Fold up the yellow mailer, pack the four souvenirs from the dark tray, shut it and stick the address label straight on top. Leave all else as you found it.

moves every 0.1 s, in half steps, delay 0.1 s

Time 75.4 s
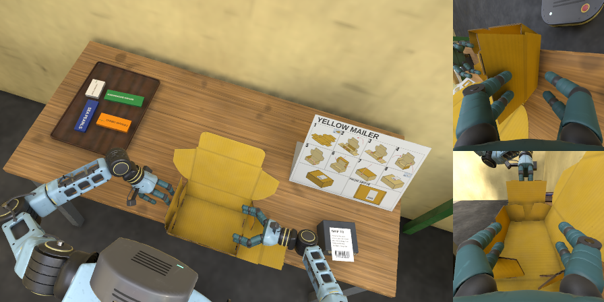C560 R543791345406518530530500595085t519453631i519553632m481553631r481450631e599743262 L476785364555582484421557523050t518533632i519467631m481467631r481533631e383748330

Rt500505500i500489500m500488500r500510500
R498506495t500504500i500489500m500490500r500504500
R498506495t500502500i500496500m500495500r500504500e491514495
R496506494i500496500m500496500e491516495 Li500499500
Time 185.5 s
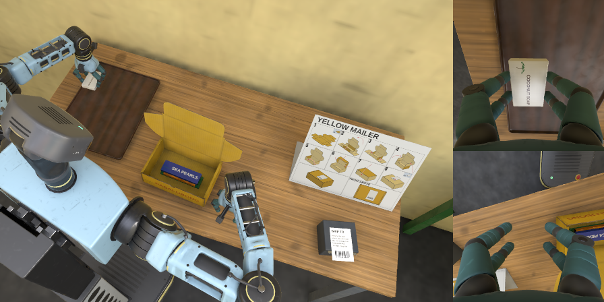C560 R532775352500600500414500551050t519467631i519533631m481533631r481467631e539703277 L394794490500600501596500471049t519532630i519467631m481467631r481533631e347732429

L565486358497614501500
L568492355497618501500
L569494353496618499500
L569494353496618499500
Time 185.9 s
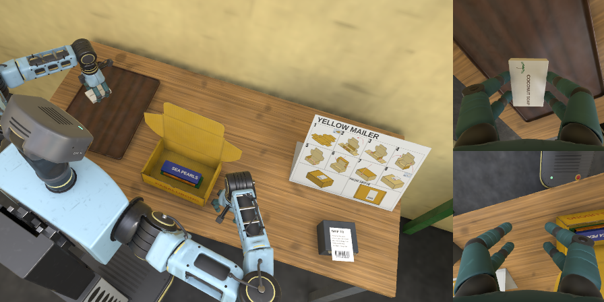C560 R532775352500600500414500551050t519467631i519533631m481533631r481467631e539703277 L404790469499600502563502422049t519532630i519467631m481467631r481533631e341730426

L570494351496618500500
L574494351497612501500
L580494347497604501500e552526520
L593494347498578499500
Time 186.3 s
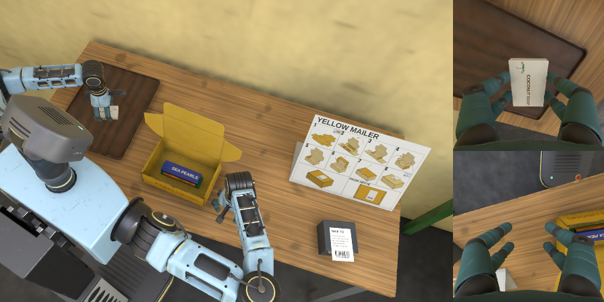C560 R532775352500600500414500551050t519467631i519533631m481533631r481467631e539703277 L416789446499600501502501400049t519532630i519467631m481467631r481533631e342732426

L603494349498552499500
L617494363498528499500
L626494379
L636496402
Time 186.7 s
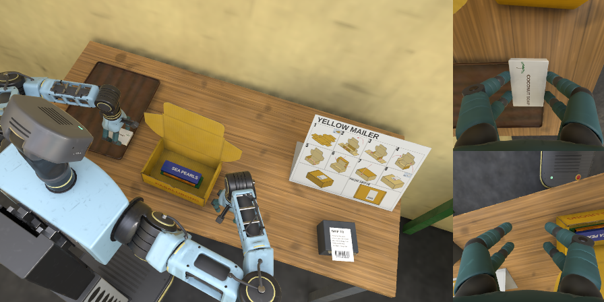C560 R532775352500600500414500551050t519467631i519533631m481533631r481467631e539703277 L433788422499600501467501406049t519532630i519467631m481467631r481533631e357739430

L641496423
L643498435
L644498442
L644498444e645494461
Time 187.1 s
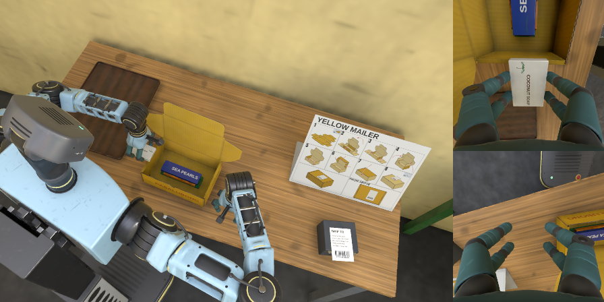C560 R532776352500600500414500551050t519467631i519533631m481533631r481467631e539703277 L456788409499600500465500406049t519532630i519467631m481467631r481533631e384746429

L642500447e638484452
L631516454e621484446
L616534465e599488444
L579554483
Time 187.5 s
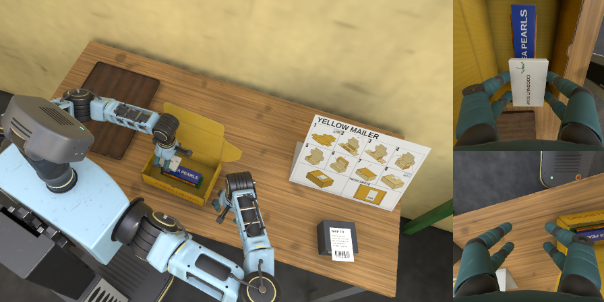C560 R532776352500600500414500551050t519467631i519533631m481533631r481467631e539703277 L479789400498600500465499406049t519532630i519467631m481467631r481533631e408745422

L542564497
L513562505
L500552506
L496534505
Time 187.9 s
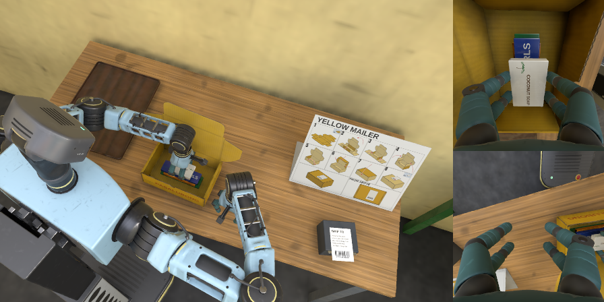C560 R532776352500600500414500551050t519467631i519533631m481533631r481467631e539703277 L490798398498600500465500406049t519532630i519467631m481467631r481533631e416745416

hold
hold
L498500499
hold
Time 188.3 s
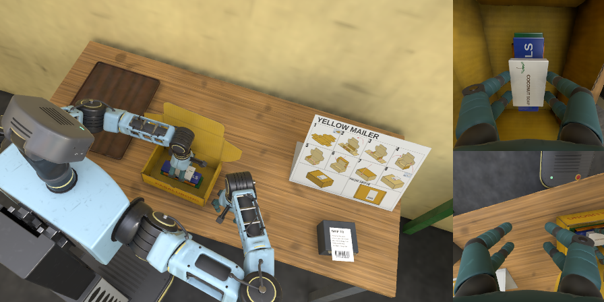C560 R532776352500600500414500551050t519467631i519533631m481533631r481467631e539703277 L490802399499600500465500406049t519532630i519467631m481467631r481533631e415747415

hold
hold
hold
L496500500
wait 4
Rt500505500i500495500m500495500r500505500 Lt500493499i500511498m500511498r500490498
Lt500499500i500499500m500499500r500499500
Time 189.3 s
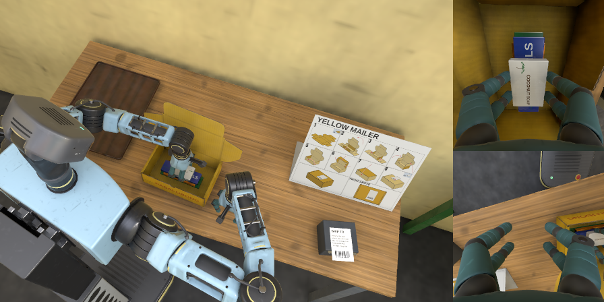C560 R532776352500600500414500551050t519467631i519533631m481533631r481467631e539703277 L490803399500600500465500406049t519532630i519467631m481467631r481533631e415747416

Rt500505500i500495500m500495500 Lt500502500i500498500m500498500r500502500
Rt500505500i500495500m500495500r500505500 Lt500504500i500496500m500496500r500504500
Ri500494499m500494499r500506499 Lt500509500i500493500m500493500r500509500
Rt500513496i500480494m500480494r500520494 Lt500508500i500493500m500493500
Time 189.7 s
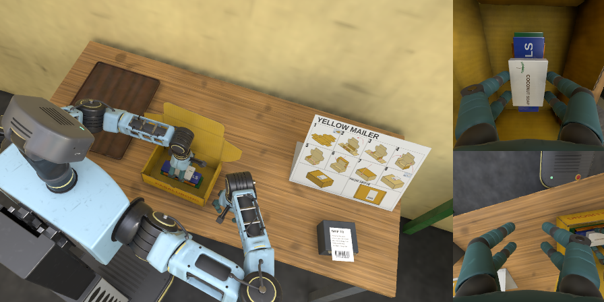C560 R532776352500600500414500551039t519473631i519528631m481528631r481472631e539703277 L490803399500600500465500406054t519535630i519464631m481464631r481535631e415747416

Rt500504499i500493499m500493499r500506499 Li500495500m500495500
Rt500498501i500503501m500502501r500497501 Lt500502500i500498500m500498500r500502500
R497492503498508506500i500509503m500509503r500491503 L496478499
R498480510496520516500 L495440496
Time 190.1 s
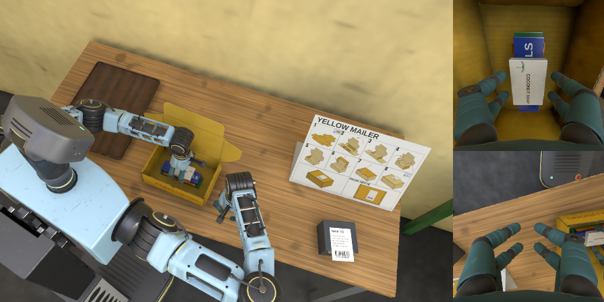C560 R532776352500600500414500551022t519479630i519518629m481518629r481482629e539703277 L490803399500600500465500406068t519542631i519458631m481458631r481542631e415747416

R500468517494534528500 L474406496498500495500
R502458522490546537500 L438390500494502487500
R501452526490552543500 L393396506489502479500e391500567
R499448530488558547500 L355410515485504473500
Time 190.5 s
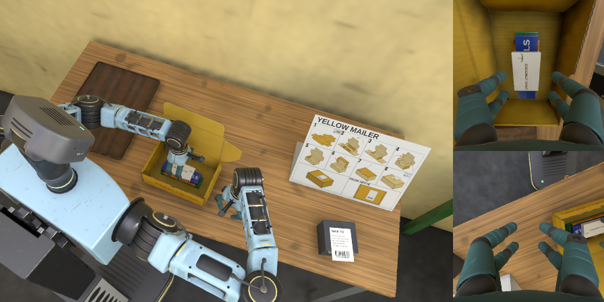C560 R532772354488599498423492564033t519475631i519525631m481525631r481475631e540706279 L487791398503600499465500406068t519542631i519458631m481458631r481542631e412745419

R499446532487560551500 L334422526482506468500
R499446530487562551500 L328426541479508464500
R502444529487562551500 L336426559476508461500
R502446529487562551500 L348422579476508457500
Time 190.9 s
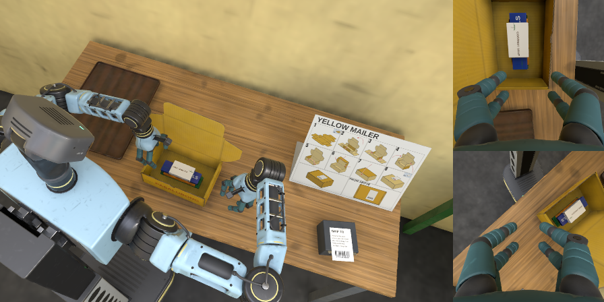C560 R532763359461592500453480586034t519475631i519525631m481525631r481475631e542712283 L463777402522597490462499407068t519542631i519458631m481458631r481542631e382747429

R502446529488562553500 L358420596475508454500
R502446529488562553500 L367418607474508451500
R500446528487562551500 L371416613474510451500
R501448526487562551500 L375414615474510449500
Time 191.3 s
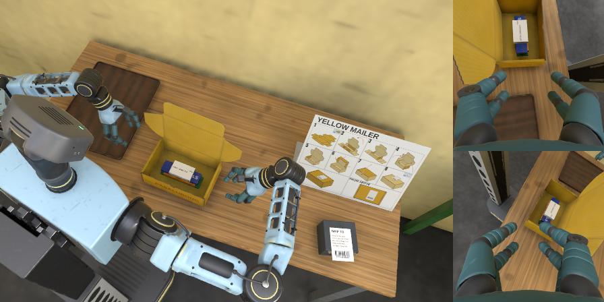C560 R532754364437577511491479597034t519475631i519525631m481525631r481475631e543713285 L440764415545586476457497410068t519542631i519458631m481458631r481542631e342736424

R501450526488560549500 L378414616475508448500
R501452524488558547500 L380412619475506448500e443358442
R502456522490552543500 L391416612479504449500e475416465
R501462520492546538500 L403426598483504455500e491470484
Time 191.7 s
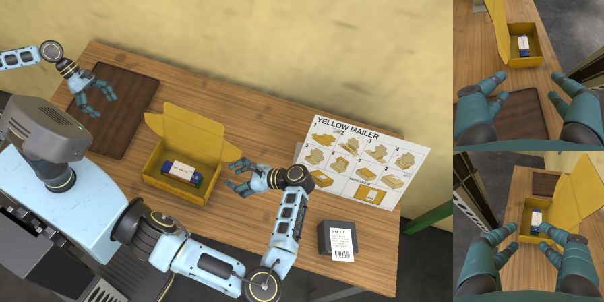C560 R532745369425559530529489595034t519475631i519525631m481525631r481475631e542711283 L420750432564566461451496413068t519542631i519458631m481458631r481542631e322708411

R499472515494534528500 L428448571487504467500e499498497
L457470539e501506503
L481486516e501506503
R501498498 L492494503499500497500e501504503
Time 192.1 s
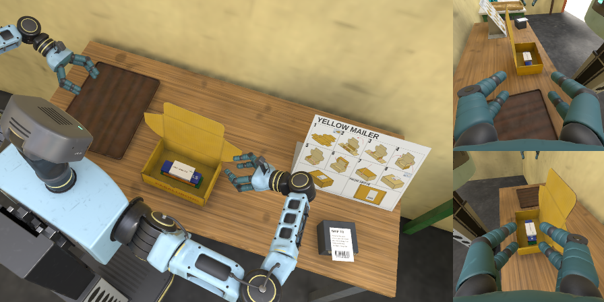C560 R532740372424548544550500587034t519475631i519525631m481525631r481475631e540707280 L407740446575548455449499414068t519542631i519458631m481458631r481542631e321704409

L498498499
hold
hold
hold
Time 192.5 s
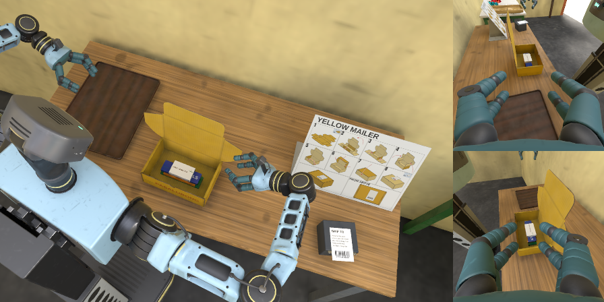C560 R532739372424547544551501586034t519475631i519525631m481525631r481475631e540706279 L407739446576547455449499414068t519542631i519458631m481458631r481542631e321704409

B496493504
B491481511
B484467520
B479456526
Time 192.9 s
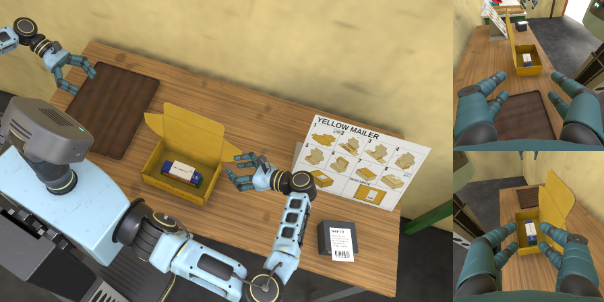C560 R533739372423548542549501587034t519475631i519525631m481525631r481475631e543706278 L406740443577547456451499413068t519542631i519458631m481458631r481542631e321704405

B476449530
B475445533
B475445533
B476450530
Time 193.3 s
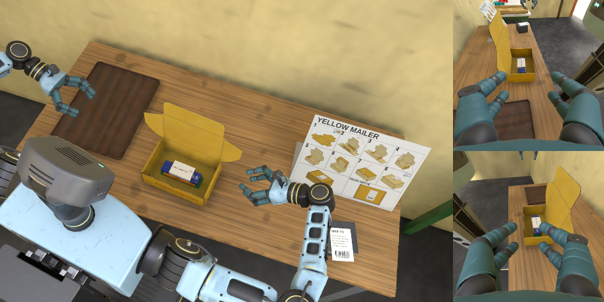C560 R543739360419547536541501591034t519475631i519525631m481525631r481475631e559706270 L411739420580547464459500409068t519542631i519458631m481458631r481542631e328704378

B480459525
B485470518
B492483510
hold
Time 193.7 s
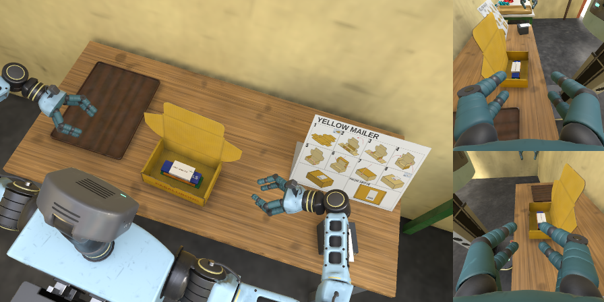C560 R551740353417547530535501594034t519475631i519525631m481525631r481475631e574707265 L415739404582548469465500406068t519542631i519458631m481458631r481542631e336705355

hold
hold
hold
hold
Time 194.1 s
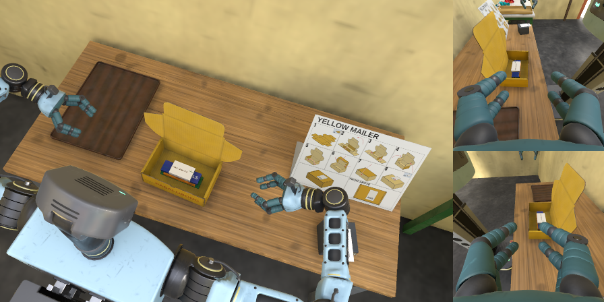C560 R550739355417548530534501594034t519475631i519525631m481525631r481475631e575707265 L414740406583547469465499406068t519542631i519458631m481458631r481542631e336705353

L503498493
R501510498e501514503 L501510498e501514503
R497526501e501530503 L497528501e501530503
R497544501e501546503 L497544501e500546500
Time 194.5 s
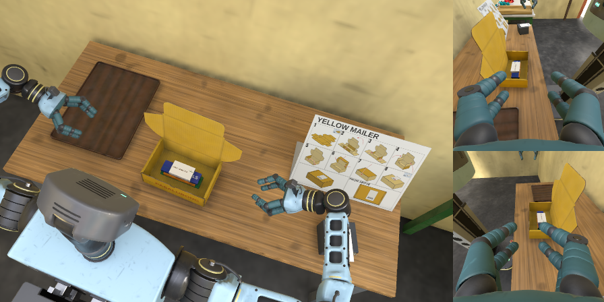C560 R551740354417547530534501594034t519475631i519525631m481525631r481475631e575707264 L415740405582547469465499406068t519542631i519458631m481458631r481542631e336705353

R499552497e500554500 L499552497e500554500
R500548496e500552500 L500548496e500554500
R500534496e500540500 L500534496e500540500
hold
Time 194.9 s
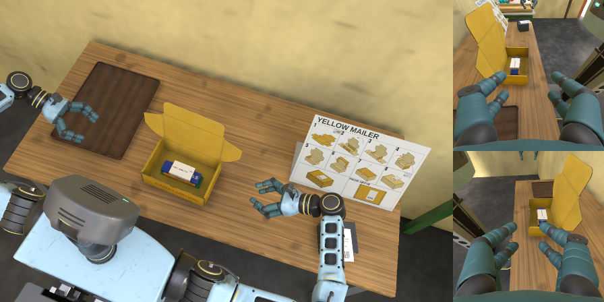C560 R551748354417547530534501594034t519475631i519525631m481525631r481475631e575714264 L415749405583547469465499406068t519542631i519458631m481458631r481542631e336712353

hold
hold
hold
R488494532 L530494516t500487500i500512500m500512500r500488500
R476486568 L566486534498500499500
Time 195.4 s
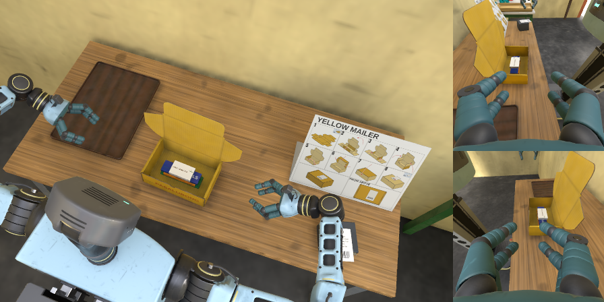C560 R551750354417547530534501594034t519475631i519525631m481525631r481475631e575717264 L414750405583547469465499406068t519542631i519458631m481458631r481542631e336715353

R461476612497500501500 L604478557497500501500t500488500i500512500m500512500r500488500e566646592
R453472638497502503500 L628472573496500500500t500499500i500502500m500502500r500498500
R448468653 L645466579t500491499i500514498m500514498r500486498
R444466656497504501500e481554668 L652464578497500501500t500496500i500505500m500505500r500496500
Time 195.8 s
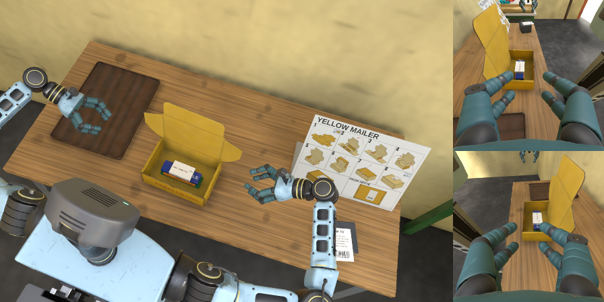C560 R546747369417547529534502594034t519475631i519525631m481525631r481475631e577732278 L427747413582547468465498407044t519530631i519469631m481469631r481530631e344734365

R443464654497504501500 L651462575i500505500r500496500
R443464648 L646464571499498502500t500491498i500514496m500515496r500486496
R448468630 L626468561499498502500t500500501i500499500m500499500r500500501
R458474604500502500500 L603476550499498502500t500501501i500498501r500502501
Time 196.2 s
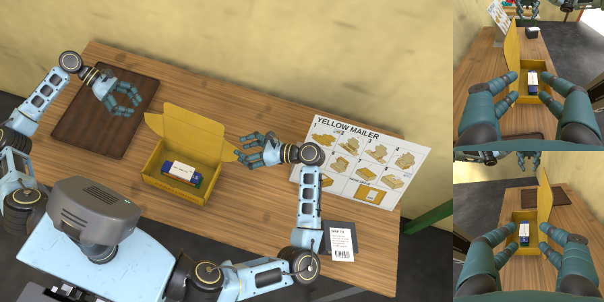C560 R537742394416547528534505594034t519475631i519525631m481525631r481475631e573739306 L451742426582547466463495407031t519524630i519477630m481477631r481523630e368742383

R472482567 L566484530m500493502
hold
R493496508501504498500
hold
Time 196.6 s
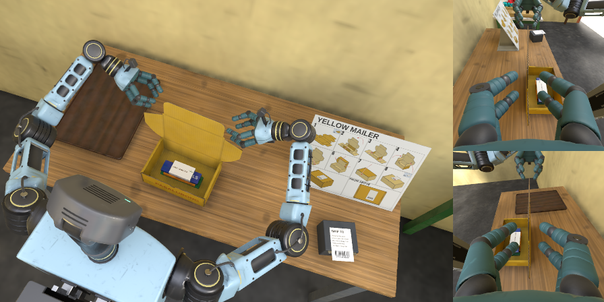C560 R532739408416546528534506594034t519475631i519525631m481525631r481475631e567737320 L465739433581547465464494407033t519525631i519476631m481475631r481524631e382738390

hold
hold
hold
R481508504t500506500i500495500m500495500r500505500 L516508491t500495500i500506500m500505500r500495500
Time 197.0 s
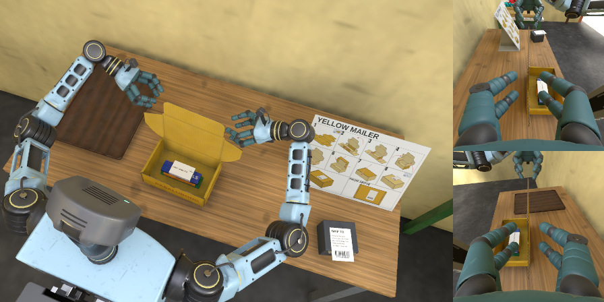C560 R531739408417547529536505593034t519475631i519525631m481525631r481475631e567737319 L465739433581547466464495407033t519525631i519475631m481475631r481525631e382738390

R462518509 L535518481
R449526515t500506500i500495500m500495500r500505500 L548526476t500494500m500505500r500495500
R449528517t500506500i500495500m500495500r500505500 L550528476t500494500i500506500m500505500r500495500
R461522513t500506500i500495500m500495500r500505500 L537522482t500494500i500506500m500505500r500495500
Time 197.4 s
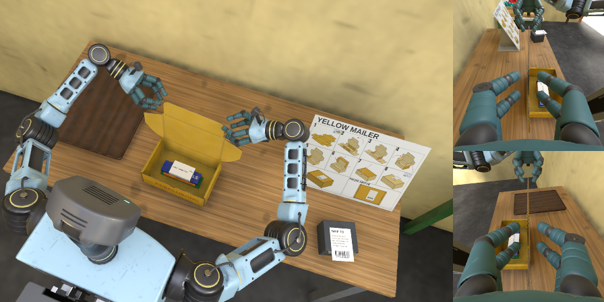C560 R527741410417547529536505593024t519480631i519521631m481521631r481479631e566738320 L470741431581547466464495407024t519520631i519480631m481479631r481521631e384740390

R474512505t500506500i500495500m500495500r500505500 L522514487t500494500m500505500r500495500
R487506501t500506500i500495500m500495500r500505500 L509506493t500494500i500506500m500505500r500495500
Rt500506500i500495500m500495500r500505500 L504502495t500494500i500506500m500505500r500495500
R494502500t500506500i500495500m500495500r500505500 L502500494t500494500i500506500m500505500r500495500
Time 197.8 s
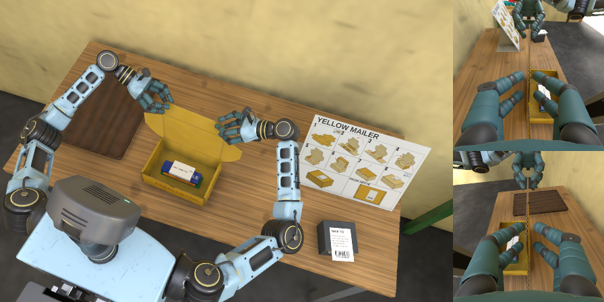C560 R522744411417547529536505593012t519487631i519515631m481515631r481484631e565740321 L475744430581547466464495407011t518513631i519486631m481484631r481515631e385742390

Rt500506500i500495500m500495500r500505500 L504502495t500494500i500506500m500505500r500495500
R494502500t500505500i500495500m500495500r500505500 L504502495t500495500i500506500m500505500r500495500
R493502497504500500500t500500499i500495500m500495500r500505500 L503502493503500497500t500498500i500501500m500505500r500495500
R487502482524500492500i500497500m500495500r500505500e516508470 L495502479523500490500i500501499m500501500r500495500e466512487
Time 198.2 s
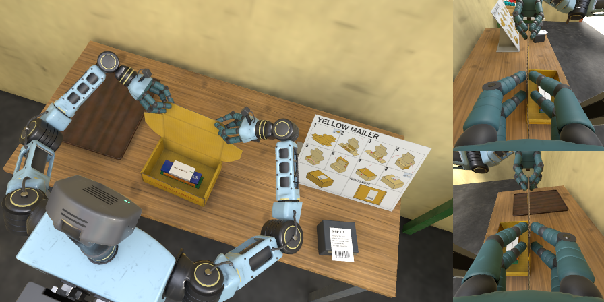C560 R521744412417547529536505593001t519493632i519510631m481510631r481490631e564740322 L475744429581547466464495407000t518507632i519490632m481490631r481510631e386742390

R483504466548500482500t500502499i500499500m500499500r500503500 L489504462548500482500t500495498i500507497m500504498r500496498e433526472
R478506446571500471500t500509497i500491496m500492496r500508496 L480506445571500471500t500490495i500517492m500512494r500489494e406536455
R475512437584500466500t500514495i500482491m500485492r500517491 L476512435584500466500t500485492i500524487m500520489r500481489
R474520434592498462500t500516492i500476486m500479487r500523486 L474520434591502464500t500485492i500527485m500521488r500479488
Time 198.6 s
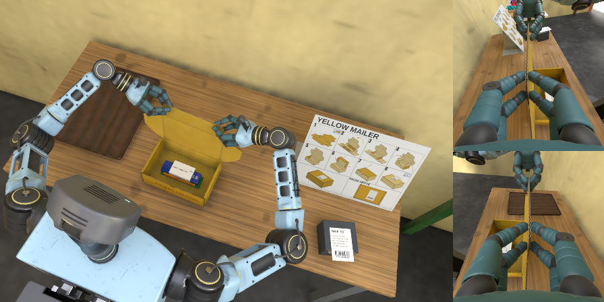C560 R519745408420546539536483592000t519494631i519509632m481508631r481491632e568743313 L474745425585546476465517408000t519505631i519490632m481492631r481507631e377745386

R476528439594498461500t500514493i500475486m500480489 L475528437595502464500t500486493m500520489
R478536445594498461500i500475485 L477536444595502464500t500487493i500526486
R481542450594500461500i500476486 L481542450596502462500
R483548455594500461500r500521488 L483548455595502464500
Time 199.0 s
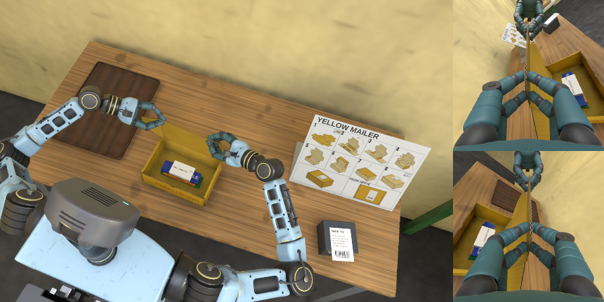C560 R515748398429534561527433569000t519496630i519509632m481506630r481493631e573748293 L470748415594535498474567430000t519504630i519490632m481493630r481506630e360752373

R485552462594500461500 L485552462595500464500
R488556470594500461500 L489556468595500464500
R492558477594500461500 L492558477595498464500
R495560485593502463500 L495560485594498461500
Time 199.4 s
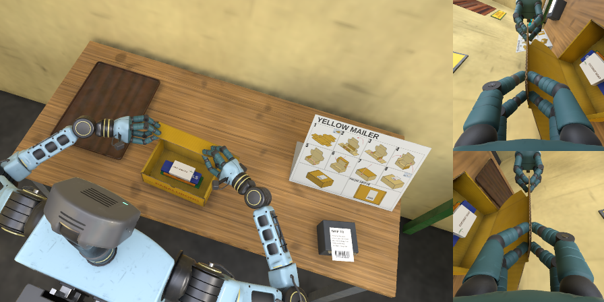C560 R513755392433512573509403524000t519496631i519509631m481507631r481494630e568757278 L468755409599512510491597476000t519504630i519491632m481492630r481506630e355763357

R499558491593502465500e349630487 L497558490592498462500
R501552496585502468500e362598507 L500552496584498466500r500482490
R502544501573502472500m500478487r500518489e393566521 L500544500571498471500
R503530503548502482500 L502530501548498482500
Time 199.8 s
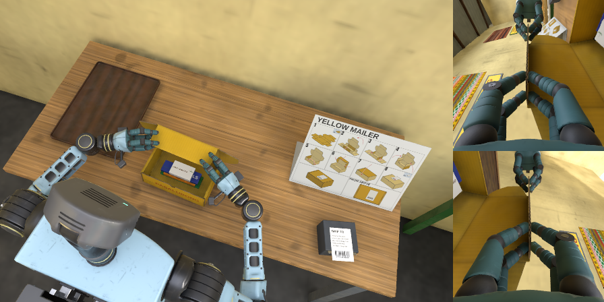C560 R512762389433486573490405472000t519496631i519509631m481508631r481495630e545779274 L467763407599486510511596528000t519504631i519491632m481492631r481505630e369781340

L502518501525498490500
hold
R502504501497502501500 L502504501497500501500
R503492503475500510500 L501492503475500510500
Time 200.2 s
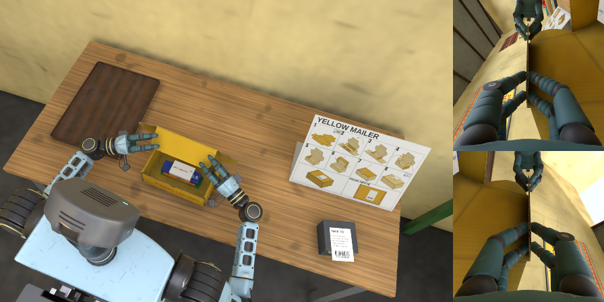C560 R512766389432476569482414452000t519496631i519509631m481509631r481495630e537783276 L467766407597476506518586547000t519505631i519491632m481491631r481505630e377785337

R504478506450500519500t500513493r500517490 L502478505452500520500e437468531
R505464508427500530500 L503464508428500530500
R506456511414500535500e639400495 L505456510414500535500
R507450516408500540500 L508450514405500536500
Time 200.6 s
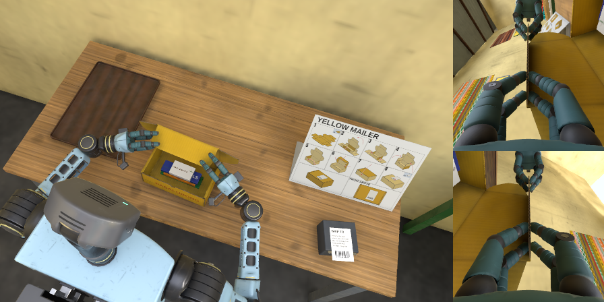C560 R512763390433486573489405472000t519495631i519508631m481509631r481495630e545779275 L467763407599486510511595529000t519505631i519492632m481491631r481505630e369781341

R507448520404500538500 L508450518402500537500
R512450526404502538500 L512450526402500537500
R515452529404502538500 L512452530404498538500
R516458532412502535500 L513458533414498535500
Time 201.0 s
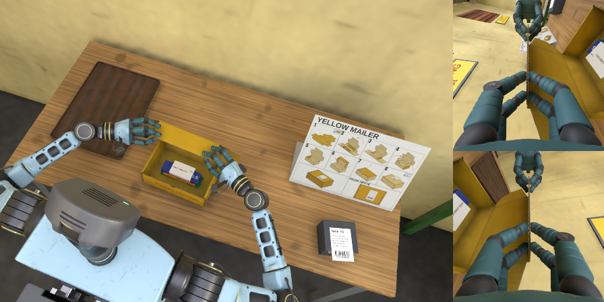C560 R513755393433512573509403523000t519495631i519508631m481508630r481495630e568758279 L469755411599512510491597477000t518505631i519492632m481492631r481505630e356763358

R515464529425502529500 L512464530426498532500
R511476521450502517500 L509476521451498522500
hold
Ri500476486
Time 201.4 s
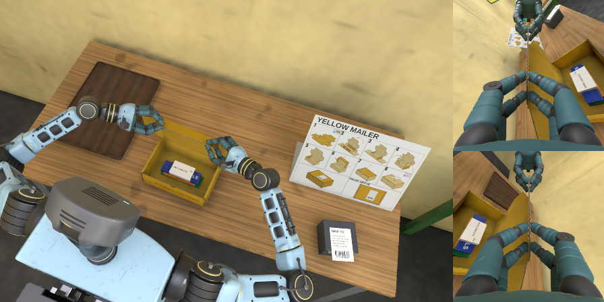C560 R515750398430531564523425562000t519495631i519508631m481508630r481495630e573748290 L471750416595531501476575438000t519505631i519492632m481492631r481505630e359753371

R500498496497500501500
hold
hold
hold
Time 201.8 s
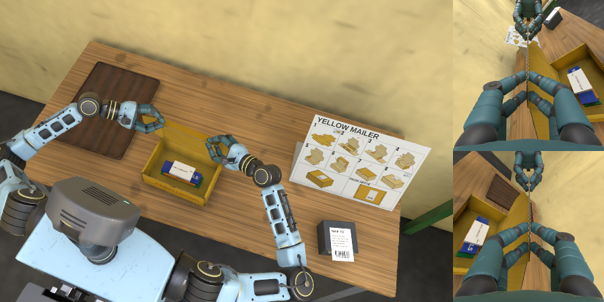C560 R516749399429533563524428565000t519495631i519508631m481508630r481494630e573748292 L471749416594533500475572435000t519505631i519492632m481492631r481505630e359752372

hold
hold
L501500498
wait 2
R501498496t500507497i500487494m500488495r500509496 L498500499t500493497i500513494m500511495r500491496
R504498495t501500500i500499500m500499500r500499500 L496498499t499500500i500499500m500501500r500501500
R507496492t500498500i500502500m500502500r500498500 L492498499t500502500i500498500m500498500r500502500
R511494487t500496500i500504500m500504500r500496500 L484494498500500500500t500504500i500496500m500496500r500504500
R525486473t499488499i500510499m500511499r500490500 L464488499t500511499i500491499m500490499r500510499
R543480461503498497500t500483499i500515499m500516499r500484500 L442480499504504500500t500518499i500486499m500484499r500516500
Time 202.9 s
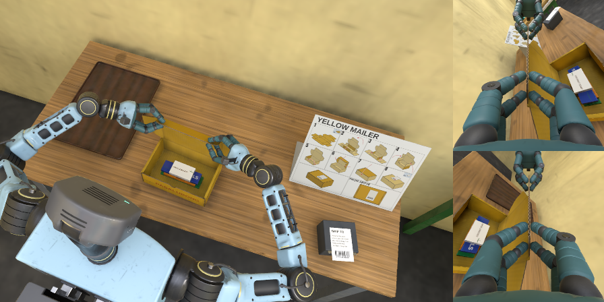C560 R517749398429533563524428565002t519492631i519511632m481510631r481492630e573747291 L470749416595533500475572435002t518508631i519489632m481489631r481508631e359752372

R560478455519480484500t500487500i500511500m500511500r500487501 L424478507526520499500t500514500i500489499m500489500r500513500
R570480456536460467500i500506500 L419480516549540500500t500507501
R574486468554440450500 L425486529573560500500i500498500
R572492480565430441500r500499500e491516550 L435492535586572499500
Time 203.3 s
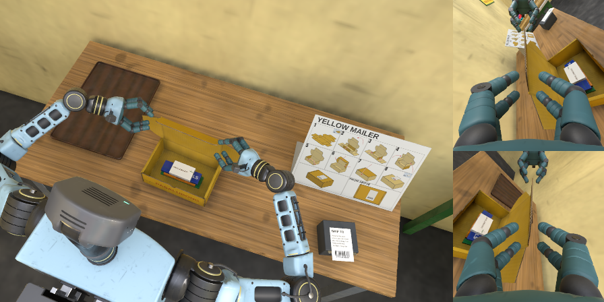C560 R525746392427533560514421560029t519477631i519523631m481523631r481478631e574745285 L459746417594533496470579446030t518523631i519477631m481477631r481522631e354750369

R567496487569424437500e491510569 L443494536595578498500
R562496489573422434500e491500578 L448496534597580499500
R555498491573420432500e490492582 L454498530599580499500
R546502496573420432500 L465502529599580499500
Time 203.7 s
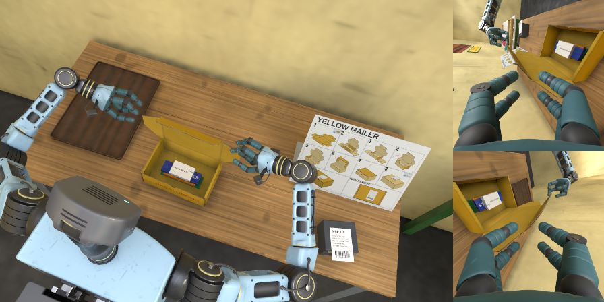C560 R536745389419540542467409523030t519477631i519523631m481523631r481477631e573747293 L449745423589540477460591505030t518523632i519477631m481477631r481523631e361750375

R531512510571420431500 L483512528599578499500
R516520521571422431500 L501520526599578499500
R504528529571422431500 L517528524599578499500
R498530533571422431500 L524530522601578500500
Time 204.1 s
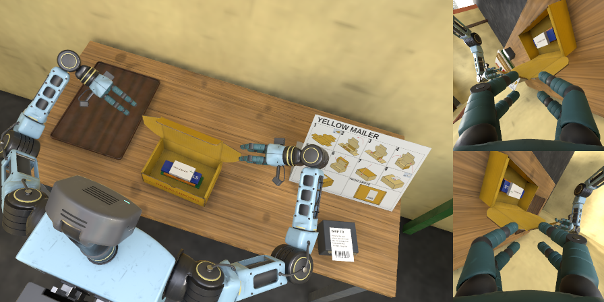C560 R543747390422556526438429466030t519477631i519523631m481523631r481477631e571745306 L445747427576556467476571566030t518523632i519477631m481477631r481523631e371747383

R495532535571422433500 L528532522598578501500e538478523
R493530534568426434500 L527530519595574502500
R494526528558436443500 L524526516583564502500
R494520521548448454500 L517520511566552500500
